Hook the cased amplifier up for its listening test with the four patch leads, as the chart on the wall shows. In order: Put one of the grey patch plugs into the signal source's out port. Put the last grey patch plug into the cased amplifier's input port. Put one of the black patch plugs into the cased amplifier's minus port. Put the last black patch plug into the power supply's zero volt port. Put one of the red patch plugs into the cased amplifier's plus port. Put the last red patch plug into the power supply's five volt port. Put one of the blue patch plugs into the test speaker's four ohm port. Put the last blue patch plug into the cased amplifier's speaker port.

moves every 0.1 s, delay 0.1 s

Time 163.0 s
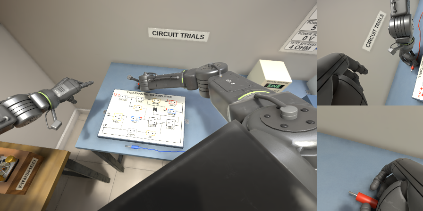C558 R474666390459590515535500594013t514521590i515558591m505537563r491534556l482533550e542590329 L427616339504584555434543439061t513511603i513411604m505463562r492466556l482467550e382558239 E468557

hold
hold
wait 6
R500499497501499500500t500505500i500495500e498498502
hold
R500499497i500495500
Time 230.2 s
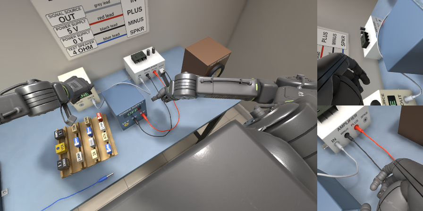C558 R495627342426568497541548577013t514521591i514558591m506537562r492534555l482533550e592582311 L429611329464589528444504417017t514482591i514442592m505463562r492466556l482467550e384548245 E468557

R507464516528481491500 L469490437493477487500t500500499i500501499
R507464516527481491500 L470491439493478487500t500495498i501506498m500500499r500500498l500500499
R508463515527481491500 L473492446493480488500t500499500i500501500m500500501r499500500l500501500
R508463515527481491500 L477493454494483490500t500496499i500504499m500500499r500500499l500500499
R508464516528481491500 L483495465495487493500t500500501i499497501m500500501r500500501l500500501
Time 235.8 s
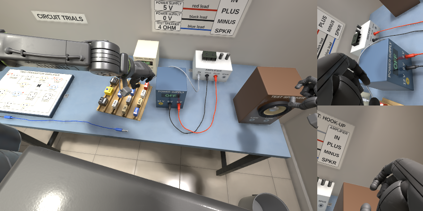C558 R597590316484578561543450575013t514521591i514558591m506537562r492534555l482533550e626545207 L485606338490598514418500443013t514478591i514442591m505464563r492466556l482467550e397546308 E515558

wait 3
L500499499501501500500
L502499501503503500500
L505499503506507500500e500506501
L509498506510511500500e501510502
Re500503500 L514497509516516500500e502514502
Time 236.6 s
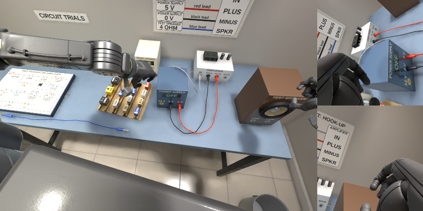C558 R598589315485578561543450575013t514521591i514558591m506537562r492534555l482533550e625544206 L486605339491598519415502448013t514478591i514442591m505464563r492466556l482467550e398547308 E516558

L518495511521521500500e503517502
L521494513527525501500e504522502
L523491515533528502500e502527500
L524488515539530503500e502531498
L524484515544531504500e501534495
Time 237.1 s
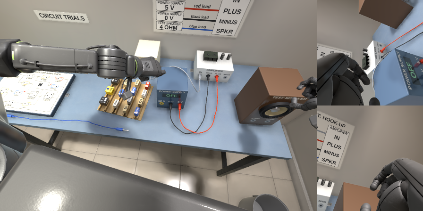C558 R598590315485578561543450575013t514521591i514558591m506537562r492534555l482533550e625545206 L494603345499587549404512477013t514478591i514442591m505464563r492466556l482467550e399554309 E516558

L523481514550530506500e501538492
L519478513556528509500e500542488
L514476511562525512500e499543484
L507476507567522516500e497543479
L501477502571518520500e496544473
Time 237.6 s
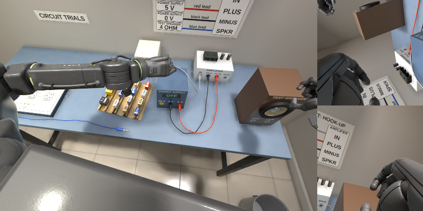C558 R598590315485578561543450575013t514521591i514558591m506537562r492534555l482533550e625545206 L504594353524535591403499526013t514478591i514442591m505464563r492466556l482467550e399570306 E516558

L494482497574513524500e494543468
L487488492576508528500e493542462
L482497486577505534500e491538457
L478508481577502539500e490534452
L475521476575500545500e488528449
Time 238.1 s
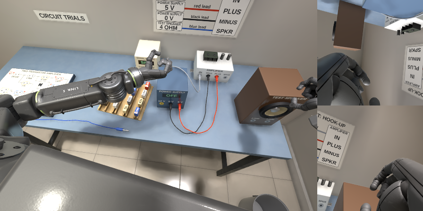C558 R598590315485578561543450575013t514521591i514558591m506537562r492534555l482533550e625545206 L503584351546452575420440511013t514478591i514442591m505464563r492466556l482467550e396586293 E516558

L472535473572500549500e488523447
L470547471568500553500e487517446
L466558471564502557500e487510446
L462566471558505560500e487503447
L456572472552508561500e488498450
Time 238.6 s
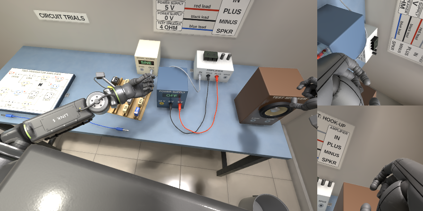C558 R598590315485578561543450575013t514521591i514558591m506537562r492534555l482533550e626545206 L492601338591460511479433429013t514478591i514442591m505464563r492466556l482467550e389595267 E516558

L449574472546511561500e488493453
L443573473539513559500e489489457
L439568474532515557500e490487461
L438561475526516553500e491486466
L439552477520516548500e492486471
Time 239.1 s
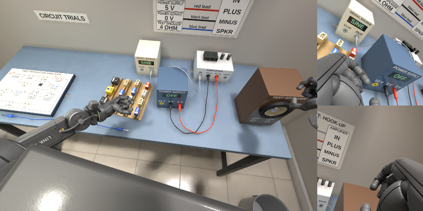C558 R598590315485578561543450575013t514521591i514558591m506537562r492534555l482533550e626545206 L472631327593536494502478402013t514478591i514442591m505464563r492466556l482467550e385592252 E516558

L443542479515515541500e494487475
L450532482511513534500e495488480
L460523486508511527500e497491485
L472515490505508519500e498493490
L484508494503504511500e499496494
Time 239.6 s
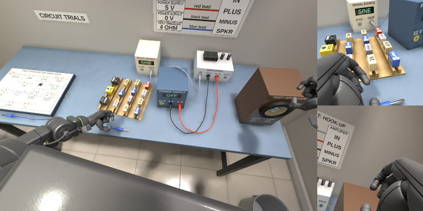C558 R598590315485578561543450575013t514521591i514558591m506537562r492534555l482533550e626545206 L446651319553585492487500401013t514478591i514442591m505464563r492466556l482467550e382585241 E516558

L493503497501502505500e500499497
Le500500499
hold
hold
L500500499
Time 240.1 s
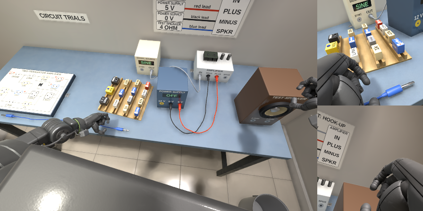C558 R598590315485578561543450575013t514521591i514558591m506537562r492534555l482533550e626545206 L443653318546588492484500401013t514478591i514442591m505464563r492466556l482467550e382585240 E516558

hold
L501500499
hold
L501500500
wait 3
L503503500
L507507502
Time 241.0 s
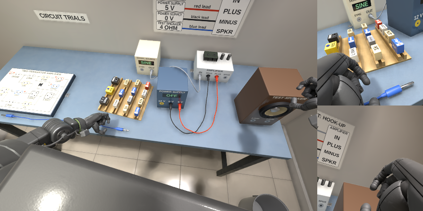C558 R598590315485578561543450575013t514521591i514558591m506537562r492534555l482533550e626545206 L444653318546588492484500401013t514478591i514442591m505464563r492466556l482467550e382585240 E516558

L513513504
L517518505500501500500
L519521505
L517522505
L512520504501501501500
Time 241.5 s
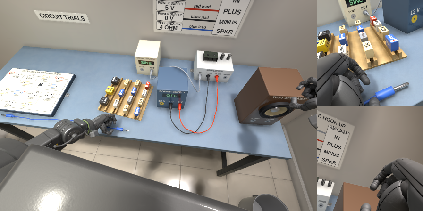C558 R598590315485578561543450575013t514521591i514558591m506537562r492534555l482533550e626545206 L450661320547588492483500401013t514478591i514442591m505464563r492466556l482467550e388595242 E516558

L506517502
L502513500
L500509499500500500500e499500506
L500505499
hold
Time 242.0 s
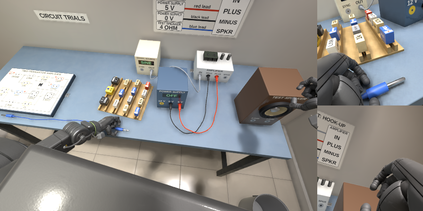C558 R598590315485578561543450575013t514521591i514558591m506537562r492534555l482533550e626545206 L452666321546589492482500402013t514478591i514442591m505464563r492466556l482467550e390597245 E516558

hold
hold
L499499499t500497500i500503500
L499499499500499499500t501495500i501505500
hold
L499500499i500505500
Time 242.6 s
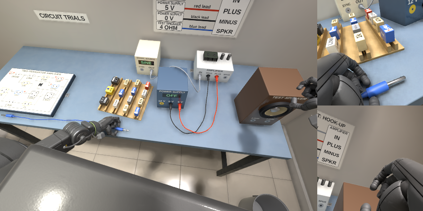C558 R598590315485578561543450575013t514521591i514558591m506537562r492534555l482533550e626545206 L452666321546588492483500401008t514475591i515446592m505464563r492466556l482467550e390597245 E516558

Li500505500
Lt500499500i501505500
Lt500501500i500501500
Lt500498498i501503498m500500499r500500499l500500499
Lt500493496i501507496m500500497r500500497l501500498
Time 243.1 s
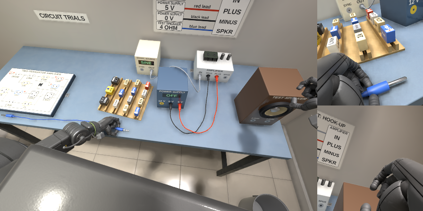C558 R598590315485578561543450575013t514521591i514558591m506537562r492534555l482533550e626545206 L452666321547588492483500401005t515474591i515450592m505464563r492466556l482467550e389597245 E516558

Lt501490495i502509495
Lm500500497l501500498
Lt501489495i501510495m500500497r500500498l501500498
Lr500500498
Lm500500497r500500498l500500498
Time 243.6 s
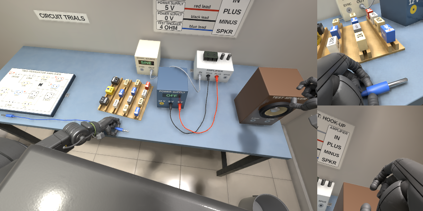C558 R598590315485578561543450575013t514521591i514558591m506537562r492534555l482533550e626545206 L452666321547588492483500401002t515473590i515452591m506463558r492466552l483467547e390597245 E516558

Lr500500498l500500498
hold
Lm500500498r500500498l500500498
hold
L500498499
L500495499t502490495m500499498r500499499l500499499
L502491499499500500500
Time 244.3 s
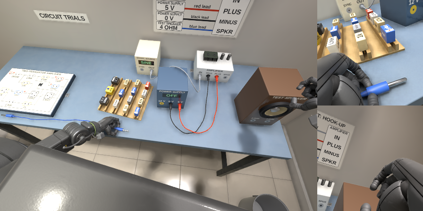C558 R598590315485578561543450575013t514521591i514558591m506537562r492534555l482533550e626545206 L452666320547588492483500401002t515473590i515452591m506463554r492467549l482467544e390597244 E516558

L506487500497499500500
L514483500494499501500
L522478500490498501500r499499499l500499499
L532475501485497502500
L541473502481495502500
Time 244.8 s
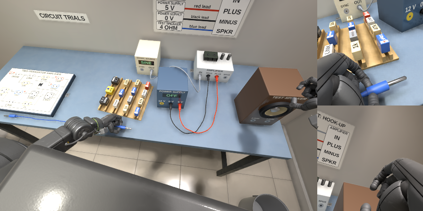C558 R598590315485578561543450575013t514521591i514558591m506537562r492534555l482533550e626545206 L459659320546587484485489402003t515473590i515452591m506462553r491465548l482465543e392600245 E516558

L548473502477494502500
L552473502476494502500
L550475502477495502500e525516556
L544478502479496502500e518505558
L533483501483497502500e512498551
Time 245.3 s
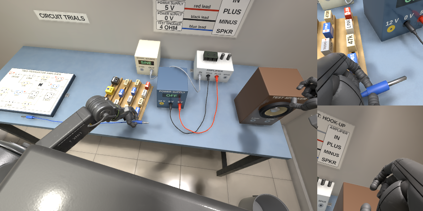C558 R598590315485578561543450575013t514521591i514558591m506537562r492534555l482533550e625545206 L477649321546580462493461408003t515473590i515452591m506462553r491465547l482465543e401609259 E516558

L523488500488498502500e510497538
L514492499492499501500e507498524
Le504499512
hold
hold
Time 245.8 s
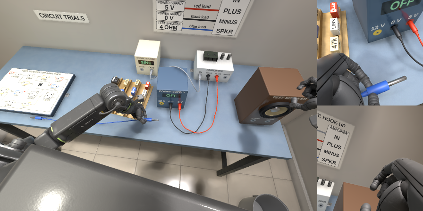C558 R598590315485578561543450575013t514521591i514558591m506537562r492534555l482533550e625545206 L486644320545575452497447415003t515473590i515452591m506462553r491465547l482465543e406608274 E516558

L500500500
hold
B500499499
B502493491
B506480476
B509466459
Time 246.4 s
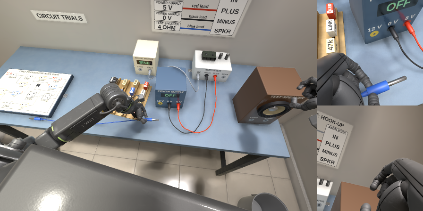C558 R598589315485578561543450575013t514521591i514558591m506537562r492534555l482533550e626545207 L487644320546575452496447415003t515473590i515452591m506462553r491465547l482465543e406608273 E516558

B511454445
B513447436
B514443432
B513445433
B512450439
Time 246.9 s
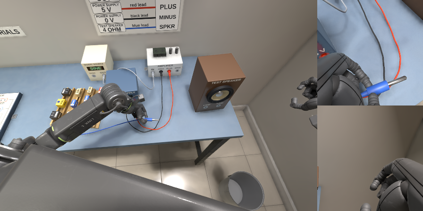C558 R598590315485578561544450575013t514521591i514558591m506537562r492534555l482533550e622545209 L486644320545575451497447415003t515473590i515452591m506462553r491465547l482465543e401608271 E516558

B510459450
B507470464
B504485481
hold
L495500500
